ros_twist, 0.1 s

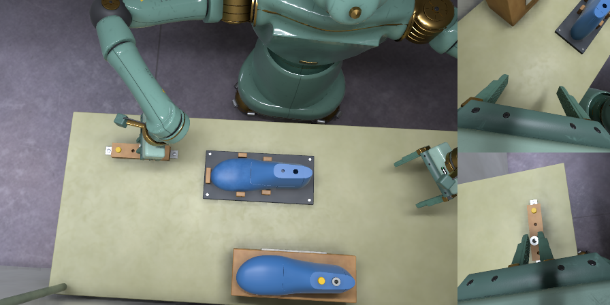R 541 -438 95, 9 -46 -88, -99 -16 -2, 18. L 563 241 118, 26 -43 -87, -86 -51 -1, 100. Base. Camera 747 -176 1114, -20 -3 -98, -12 99 -1

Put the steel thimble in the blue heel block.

right_twist: {linear: {x: -0.003, y: 0.103, z: 0.115}, angular: {x: 0.01, y: 0.00, z: 0.16}}
right_gripper: {position: 0.000}
left_twist: {linear: {x: 0.000, y: 0.000, z: 0.000}, angular: {x: 0.00, y: 0.00, z: 0.00}}
left_gripper: {position: 0.100}
cmd_vel: {linear: {x: 0.000, y: 0.000}, angular: {z: 0.00}}
